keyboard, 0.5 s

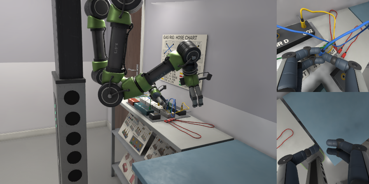R 255 270 859, 24 94 -23, -9 -22 -97, 16, tips 0 -17 130, 12 16 131, -12 16 130. L 197 425 1305, 63 71 -33, -28 -19 -94, 0, tips 0 6 129, 12 -13 133, -12 -1 128. Base. Camera 1334, 1 24 97, 100 -3 0

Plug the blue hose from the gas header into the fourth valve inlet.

L> a16 s5 thumb 0 -1 -1 index 0 1 -1 middle 0 1 -1
